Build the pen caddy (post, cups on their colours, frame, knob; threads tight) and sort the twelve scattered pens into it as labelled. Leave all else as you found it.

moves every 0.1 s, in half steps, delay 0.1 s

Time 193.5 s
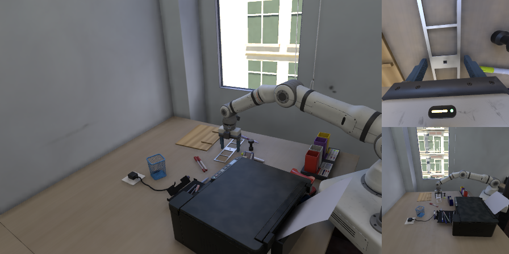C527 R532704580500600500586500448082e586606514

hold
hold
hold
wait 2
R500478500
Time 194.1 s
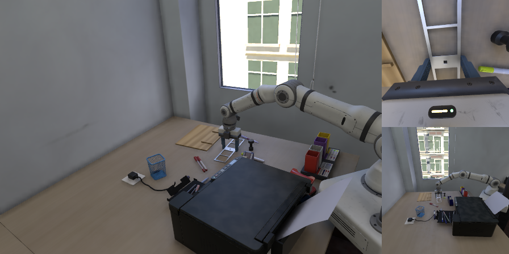C527 R532704580500600500586500448065e586606514

R502452500
R508424498
R520412491500502500500
R539406482
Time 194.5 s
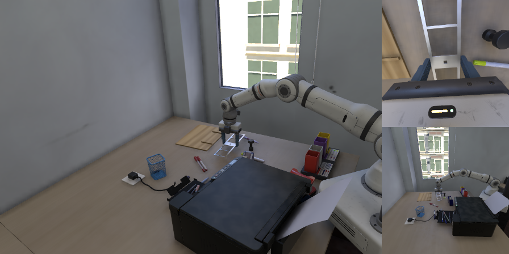C527 R533694579500600501586500448065e587600513

R562406470
R578412463498502500500
R586420459
R592430457498504498500
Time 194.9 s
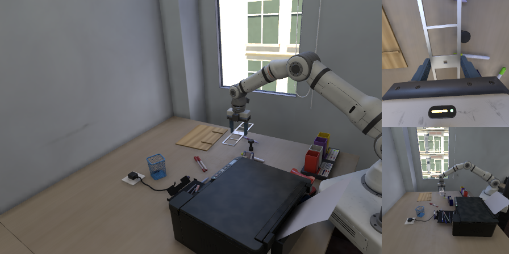C527 R546676573499600500585501447065e595578508

R598438454
R603450452500502498500
R605462452500502500500
R609474450500504500500
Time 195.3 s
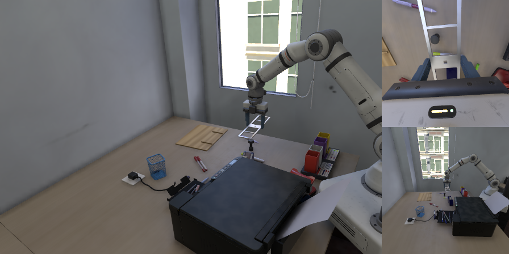C527 R566664564500600500584500446065e608558499

R611484448
R611494448498502498500
R611498448498502498500
R611500450498504498500
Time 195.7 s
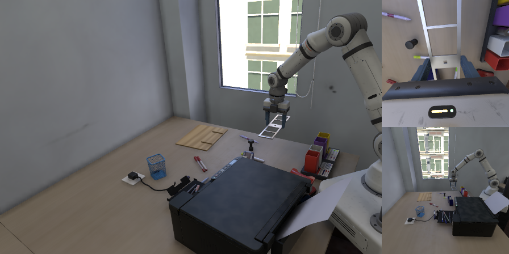C527 R588662553500600500583500444065e621545490

R611498448
R611500448500502498500
R611502448500502500500
R611508450500502500500
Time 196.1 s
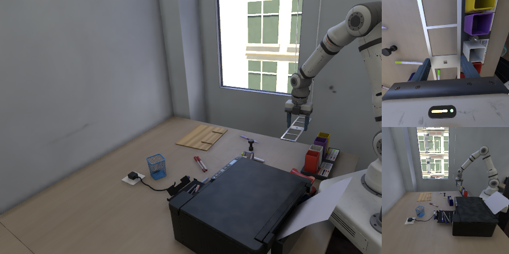C527 R610662543500600500582500443065e632538482

R605520452500502498500
R578542465500502498500
R547560479
R520560493
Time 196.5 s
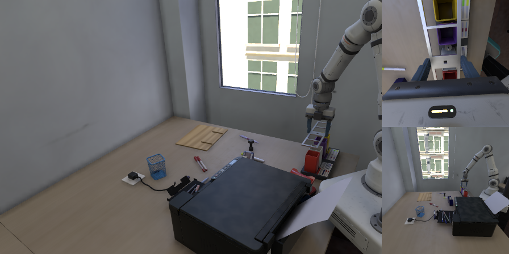C527 R629667534499600500581501441065e640535477

R506544498
R500522500
hold
hold
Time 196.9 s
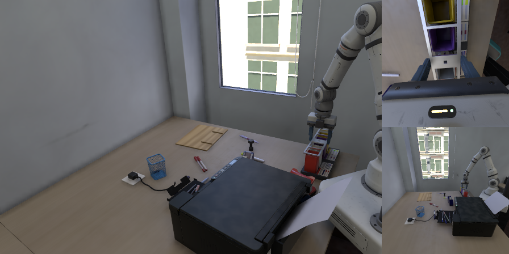C527 R630675533500600500581500441065e640538484

hold
R498504502
R498512506
R498516504
R500516502
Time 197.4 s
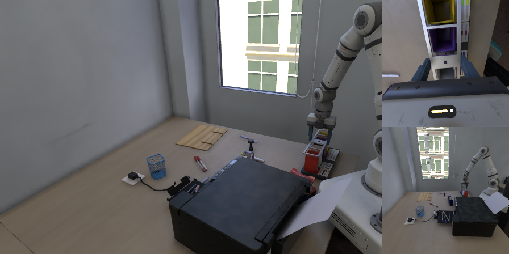C527 R630676534500600500581500441065e640539485

R500510500
hold
hold
hold
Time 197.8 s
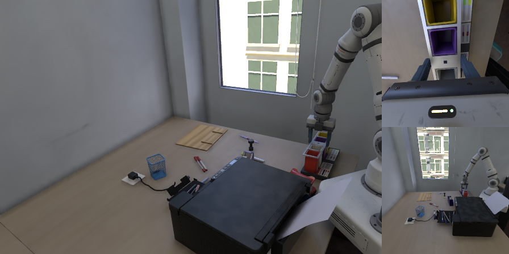C527 R630679534500600500581500441065e639540488

R500500500
R502506498
R502510498500498500500
R502512498
R500510500
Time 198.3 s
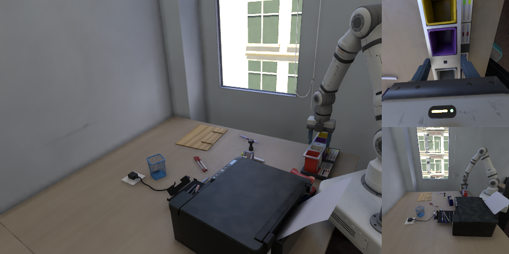C527 R630680534500600500581500442065e639540488

R500510500
R500510500
R500510500
R500510498
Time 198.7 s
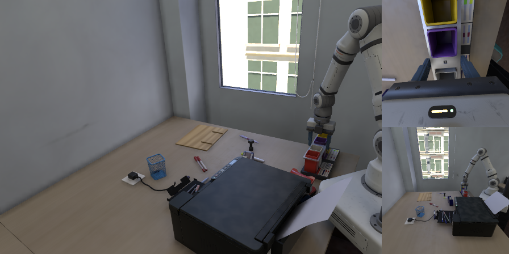C527 R630683534500600500581500442065e639542490

R500510498
R500510500
R500510500
R500510500
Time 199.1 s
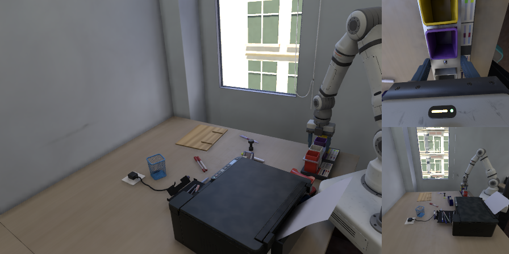C527 R630685534500600500581500442065e638543492

R500512500
R500508500
R500498500
hold
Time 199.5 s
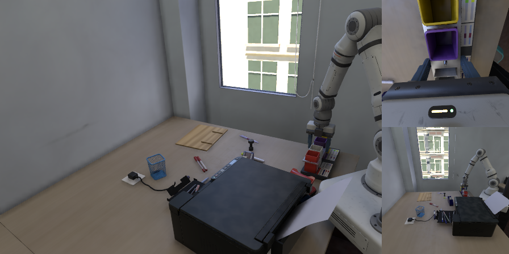C527 R630686534500600500581500442065e638543494

hold
hold
hold
R500500500
R500500500500500500514
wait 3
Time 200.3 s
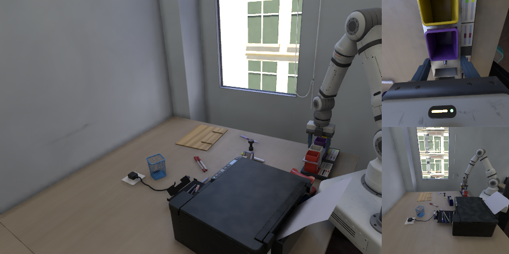C527 R630686534500600500581500442068e638543493

hold
hold
hold
hold
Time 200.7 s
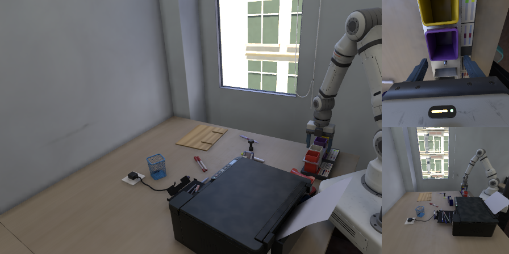C527 R630686534500600500581500442079e638543493

hold
R500480500500500500465
R498456500
R486432507500496500500
R467424518500492500500
